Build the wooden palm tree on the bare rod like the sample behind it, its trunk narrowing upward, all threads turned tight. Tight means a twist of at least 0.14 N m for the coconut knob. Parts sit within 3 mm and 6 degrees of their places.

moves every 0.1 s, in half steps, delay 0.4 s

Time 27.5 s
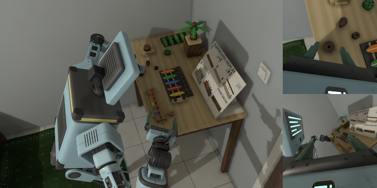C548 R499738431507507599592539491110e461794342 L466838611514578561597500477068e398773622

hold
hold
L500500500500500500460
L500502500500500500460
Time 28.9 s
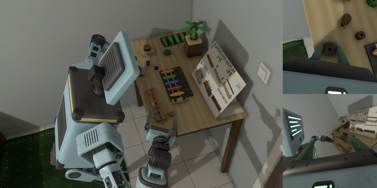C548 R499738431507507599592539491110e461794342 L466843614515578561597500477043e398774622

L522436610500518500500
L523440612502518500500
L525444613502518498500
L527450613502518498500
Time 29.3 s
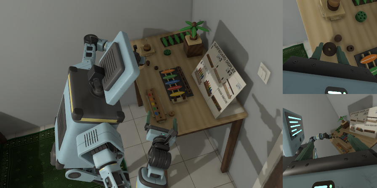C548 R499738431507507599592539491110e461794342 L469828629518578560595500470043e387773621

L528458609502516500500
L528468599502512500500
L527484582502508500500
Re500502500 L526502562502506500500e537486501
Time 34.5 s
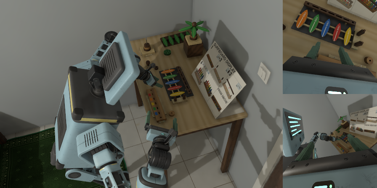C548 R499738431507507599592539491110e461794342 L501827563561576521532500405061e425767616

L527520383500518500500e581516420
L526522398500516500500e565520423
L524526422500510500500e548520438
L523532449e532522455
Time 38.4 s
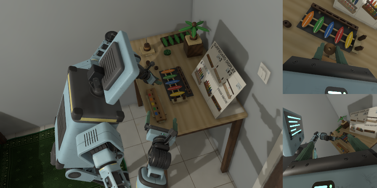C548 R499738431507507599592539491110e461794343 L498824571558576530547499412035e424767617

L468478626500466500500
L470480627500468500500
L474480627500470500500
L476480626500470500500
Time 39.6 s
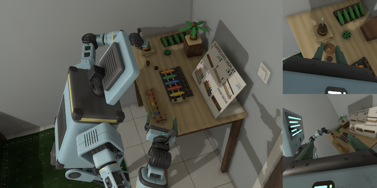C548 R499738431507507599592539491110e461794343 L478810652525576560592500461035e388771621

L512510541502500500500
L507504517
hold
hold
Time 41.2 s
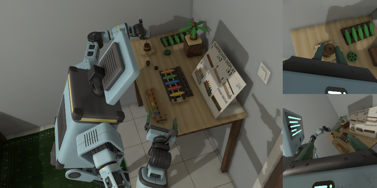C548 R499738431507507599592539491110e461794343 L480813679518576563596500473035e397769622

L500542500
L500554500
L500570500
L500574502
L502538502
L500514498
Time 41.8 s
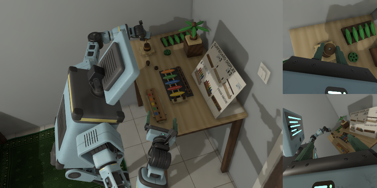C548 R499738431507507599592539491110e461794343 L480815679518575564596500473035e397770622

hold
hold
hold
L500502500500500500519
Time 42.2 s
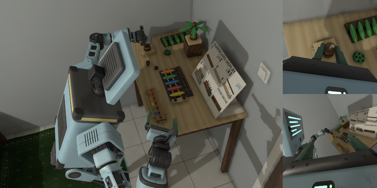C548 R500738432507507599592539491110e461794343 L480827680518576563596500473035e398772622

hold
hold
hold
L496488487
L489470463
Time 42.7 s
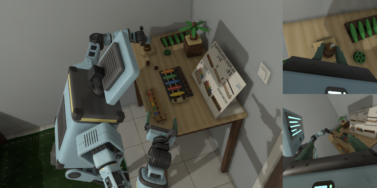C548 R499738431507507599592539491110e461794343 L480828679518576563596500473037e398772622

L489462439500498500500
L495470420500496500500
L509484405500492500500e506492501
L522500396500488500500e533490500
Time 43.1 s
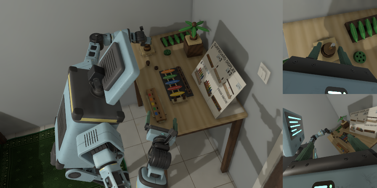C548 R499738431507507599592539491110e461794343 L480827678518576563596500472054e398772622

L531512393500486500500e557488498
L535520392500486502500e572492493
L537524394502486500500e581492489
L538532397502486500500
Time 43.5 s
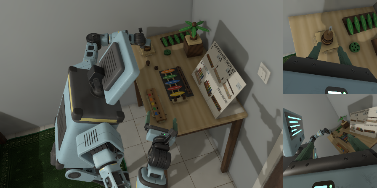C548 R499738431507507599592539491110e461794343 L479821662516576563597500475054e394771622

L536536410500488500500
L533540425500490500500
L523544449
L514546477
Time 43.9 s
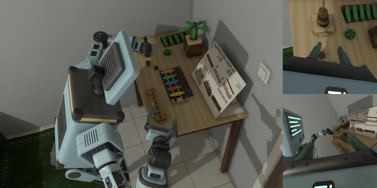C548 R499738431507507599592539491110e461794343 L487824640510575566599500485054e408769621

L506536497498498500500
L500518502
L500504500500500500500
hold
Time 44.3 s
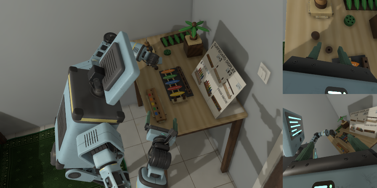C548 R499738431507507599592539491110e461794342 L495833624505574567600500492054e424771617

L500500500
L501510504
L500526512
L501536514
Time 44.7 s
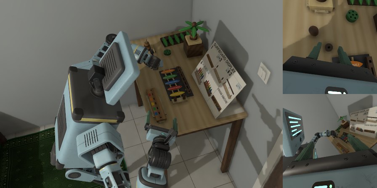C548 R499738431507507599592539491110e461794343 L495837623504575566600500493054e426773616

L500532512e506504497
L501520506
hold
hold
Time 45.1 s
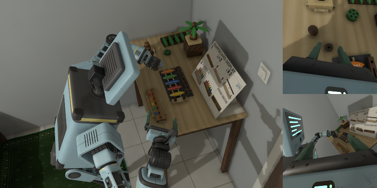C548 R499738431507507599592539491110e461794343 L495840624505575567600500493054e426774616

hold
L500500502
hold
L500500500500500500460
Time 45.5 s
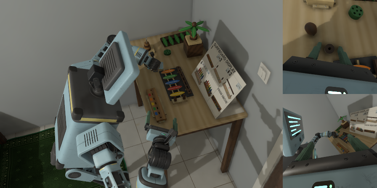C548 R499738431507507599592539491110e461794343 L495845626505575567600500493054e427774616

L500500500500500500460
L500500500500500500460
L500500500500500500462
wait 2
L499484504500502500500
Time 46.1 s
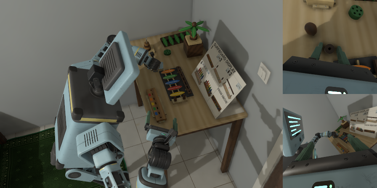C548 R499738431507507599592539491110e461794343 L495845626505575567600500493038e427774616

L496454511500504500500
L491428528500510500500
L481418552500516500500
L473420574500522500500
L469426585500526500500
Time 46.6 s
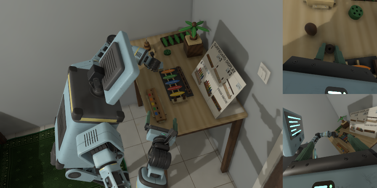C548 R499738431507507599592539491110e461794343 L495844626505574567600500493028e426774616

L468434589500528500500
L464440592500528500500
L465448596500528500500
L467454600502528500500
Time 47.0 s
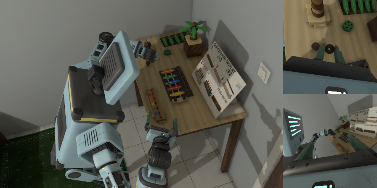C548 R499738431507507599592539491110e461794343 L491827636512575565598500482028e412770620

L475462594502524500500
L483472586502518500500
L495488574500512500500
L505504558500506500500
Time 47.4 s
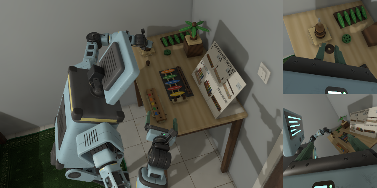C548 R499738431507507599592539491110e461794343 L484814656525575561592500462028e393770622

L511508537
L507504515
hold
hold
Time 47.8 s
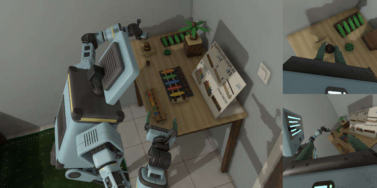C548 R499738431507507599592539491110e461794343 L479808674533575557586500449028e387771621

hold
L500506502
L503508504
L502510502
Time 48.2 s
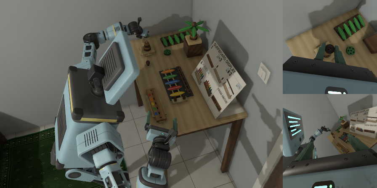C548 R499738431507507599592539491110e461794343 L480809679534575557586500449028e389770621

L502510500
L500512500
L500512500
L500522500
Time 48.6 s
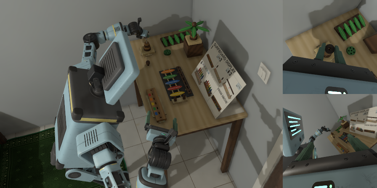C548 R499738431507507599592539491110e461794343 L480810680534575557586500449028e390770621

L500532500
L500538500
L500538500
L500532500
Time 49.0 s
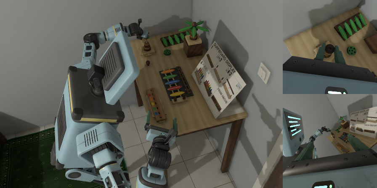C548 R499738431507507599592539491110e461794343 L481813680534575557586500449028e390771621

L500524500
hold
L500504500
hold
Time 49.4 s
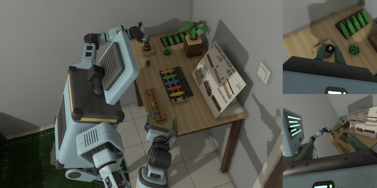C548 R499738431507507599592539491110e461794343 L481820680534575557586500449028e390772621

hold
L500502500500500500540
L500502500500500500540
L500502502500500500540
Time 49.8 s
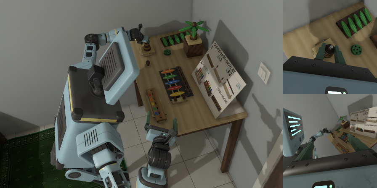C548 R499738431507507599592539491110e461794343 L481823679534575557586500449028e390772621

L500500500500500500534
hold
hold
L494488489
L480470469
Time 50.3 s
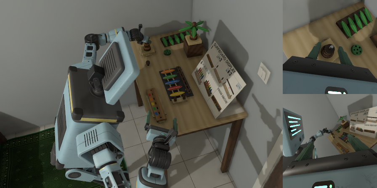C548 R499738431507507599592539491110e461794343 L481824680534575557586500449063e390772621

L491452451500502500500
L524440441502508498500
L558466441504512497500
L578522447504516497500
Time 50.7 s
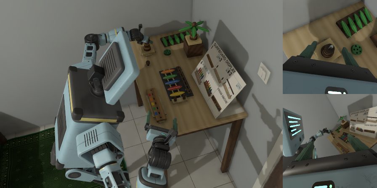C548 R499738431507507599592539491110e461794343 L480823679534575557586500449082e390772621

L591564463504518497500
L601576488506518497500
L602570502506516497500e592508491
L593560509504514497500
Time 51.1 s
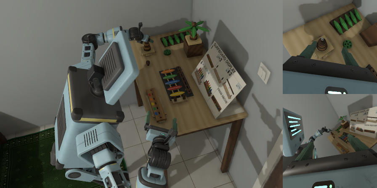C548 R499738431507507599592539491110e461794343 L484813667538573557583500445082e388771621

L576548513501510496500
L554546515502504498500
L531532513
L513514506
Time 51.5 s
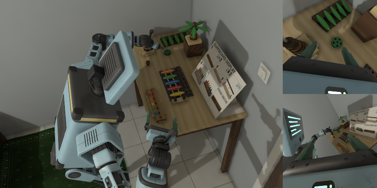C548 R499738431507507599592539491110e461794343 L505828664546571554576501434082e406773621

L502502502
hold
hold
hold
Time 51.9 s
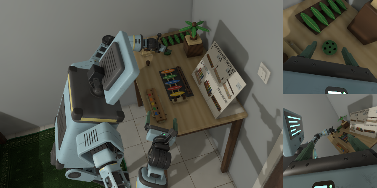C548 R499738431507507599592539491110e461794343 L517837666549570552573500431082e419777618

L507518503
L511536506
L513538506
L509526506
L505512503
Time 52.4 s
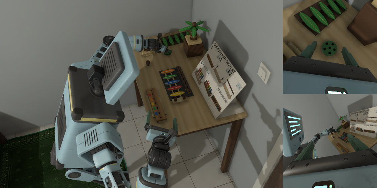C548 R499738431507507599592539491110e461794343 L518837667549569552573500431082e420777618

hold
hold
L498500500500500500460
L498500500500500500460
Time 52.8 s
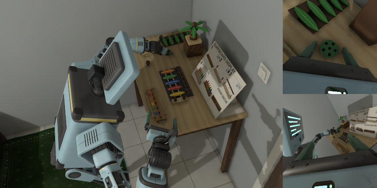C548 R499738431507507599592539491110e461794343 L520844668549570552573500431082e424780616

L500500500500500500460
L500500500500500500460
L500500500500500500490
L500500500500500500490
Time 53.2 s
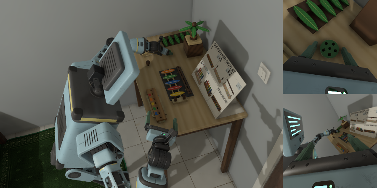C548 R499738431507507599592539491110e461794343 L520845668549570552573500431071e424780616

L500496500500500500490
L494470503500494500500
L483436505500484500500
L461412507498468500500e476460513
L439404511498454500500e474458513
L423408512500444500500
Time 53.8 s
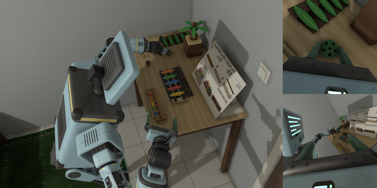C548 R499738431507507599592539491110e461794343 L520844668549570552573500431057e424780616

L412416510500438500500
L403424512500438500500
L399434514498440502500
L405452524498450502500
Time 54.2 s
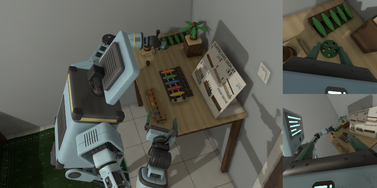C548 R499738431507507599592539491110e461794343 L512828669537570561586500448057e419773619

L418472531500462502500
L444496539500476500500
L470512538500488500500
L488514525
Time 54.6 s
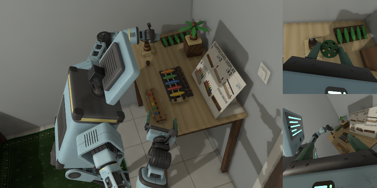C548 R499738431507507599592539491110e461794343 L492811671508570571599500490057e412769620

hold
hold
hold
L502502500500502500500
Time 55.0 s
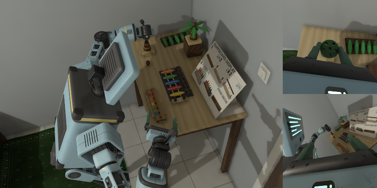C548 R499738431507507599592539491110e461794343 L480809678494570571600500509057e409769621

L502506500
L502510500500502500500
L502510500e500494500
L500510500
L500510500
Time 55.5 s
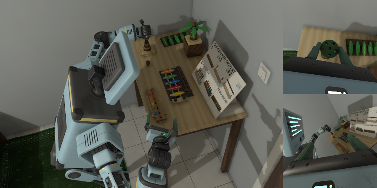C548 R499738431507507599592539491110e461794343 L479810679494570571600500509057e408769621

hold
hold
hold
L500514500
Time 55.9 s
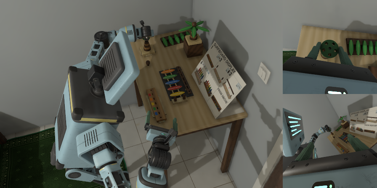C548 R499738431507507599592539491110e461794343 L480812679494570572600500508057e408768621

L500530500
L500534500
L500526500
L500514500
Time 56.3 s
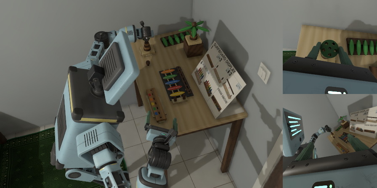C548 R499738431507507599592539491110e461794343 L480813679494570571600500508057e408769621

hold
hold
hold
L500500500500500500500
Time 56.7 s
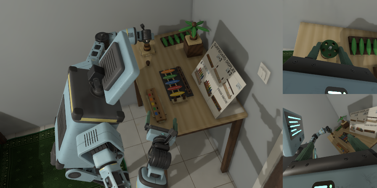C548 R499738431507507599592539491110e461794343 L479819680494569572600500508057e409770621

hold
hold
hold
L500502500500500500516
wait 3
L501492492
L502476467
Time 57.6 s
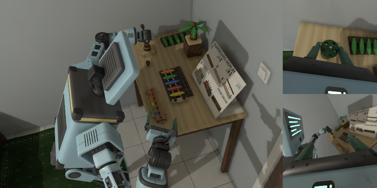C548 R499738431507507599592539491110e461794343 L479819679494569572600500508067e409771621

L497460448494496499500
L477450441479488498500
L454450451465480496500
L433460470456474494500
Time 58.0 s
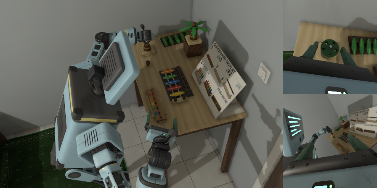C548 R499738431507507599592539491110e461794343 L480818678494569572600500508073e409770621

L422468486450472491500
L416472495449470489500
L418474497453472488500
L426472497465480488500
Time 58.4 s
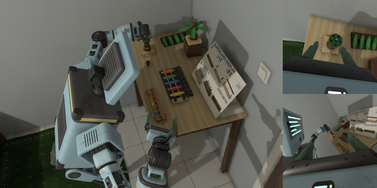C548 R499738431507507599592539491110e461794343 L474808667490581558598499518073e405768621

L442476496478486492500
L469486498489494496500
hold
hold
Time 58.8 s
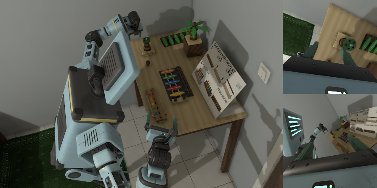C548 R499738431507507599592539491110e461794343 L455801665491597523592500539073e392767621

hold
hold
B502504497
B505509493
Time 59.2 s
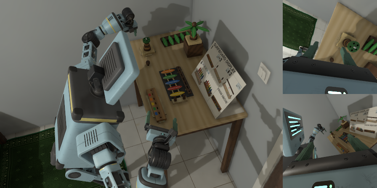C548 R499738431507507599592539491110e461794343 L451799664492598518591500541073e389768621

B508515489
B510519486
B513524482
B515527479
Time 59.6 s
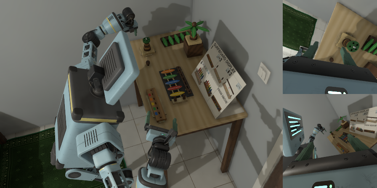C548 R499738431508507599592539490110e460794343 L452799665492598518591500541073e390768622

B517531477
B519533475
B520535473
B520536472
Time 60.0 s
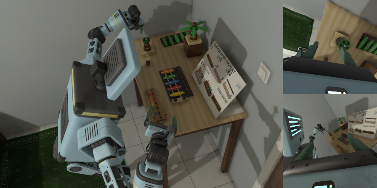C548 R500738436512507599591539486110e457794349 L463799672493598519593500537073e398768630

B520537472
B520536472
B520535473
B519534475
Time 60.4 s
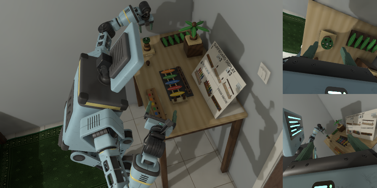C548 R501738445520507598590539479110e452794360 L483799682494598519596500529073e415768645

B517531477
B515527479
B513524482
B511520485
